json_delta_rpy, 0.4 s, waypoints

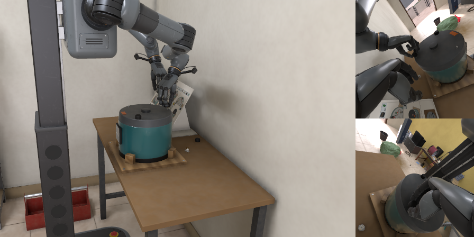R 402 69 249, 0 1 -100, -86 -50 0, 18, tips 17 29 124, 25 63 124, 6 64 125, -14 43 56. L 409 248 273, 0 0 -100, -17 99 0, 29, tips 17 -24 123, 26 -70 125, 6 -69 124, -13 -40 67. Base. Camera -116 -1300 682, 36 87 -33, 93 -37 5

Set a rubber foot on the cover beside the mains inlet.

{"right": {"position": {"x": 0.9, "y": -2.3, "z": -8.0}, "grip": 0.04, "thumb": {"thumb_x": 2.0, "thumb_y": 17.0, "thumb_z": -5.0}, "index": {"index_x": -1.0, "index_y": -7.7, "index_z": -1.9}, "middle": {"middle_x": 0.0, "middle_y": -8.7, "middle_z": -3.7}, "ring": {"ring_x": 0.2, "ring_y": 0.1, "ring_z": 0.0}}, "left": {"position": {"x": 0.0, "y": 0.1, "z": 0.0}, "thumb": {"thumb_x": -0.1, "thumb_y": 0.2, "thumb_z": 0.0}, "index": {"index_x": 0.2, "index_y": 0.7, "index_z": 0.0}, "middle": {"middle_x": 0.0, "middle_y": -0.2, "middle_z": 0.1}, "ring": {"ring_x": -0.2, "ring_y": 0.0, "ring_z": 0.1}}, "base": {"forward": 0.1, "left": 0.0, "turn_left": 0.0}}
